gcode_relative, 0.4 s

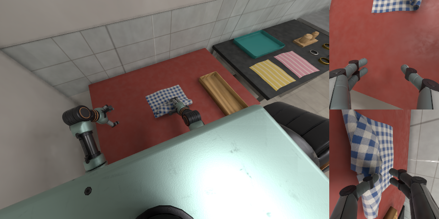R 441 -226 86, 79 2 -61, 61 2 79, 22, tips 0 -20 146, 12 19 147, -12 19 146. L 474 163 127, 30 -29 -91, -95 -17 -26, 74, tips 0 46 146, 12 -45 147, -12 -45 147. Base. Camera 110 -24 743, 42 -17 -89, -38 -93 0

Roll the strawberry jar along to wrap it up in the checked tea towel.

T1 G91 G1 X-6.3 Y0.1 Z0.6 A0.6 B-4.3 C0.0 S22.4
T2 G91 G1 X0.0 Y0.0 Z0.0 A0.0 B0.0 C0.0 S74.7
